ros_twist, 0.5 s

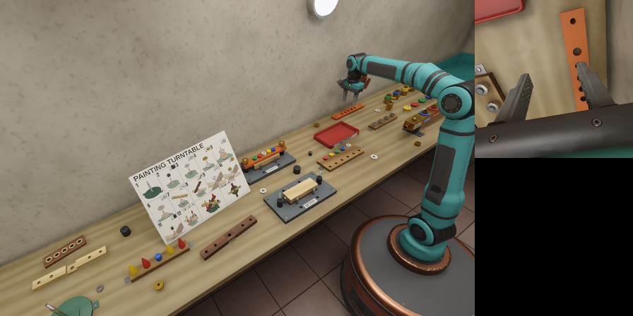R 583 425 116, -1 0 -100, 61 79 0, 56. Base. Camera -840 478 840, 69 34 -64, 36 -93 -11

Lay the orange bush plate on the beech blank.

twist: {linear: {x: 0.116, y: -0.014, z: -0.098}, angular: {x: 0.00, y: 0.00, z: 0.00}}
gripper: {position: 0.056}
cmd_vel: {linear: {x: 0.000, y: 0.000}, angular: {z: 0.000}}
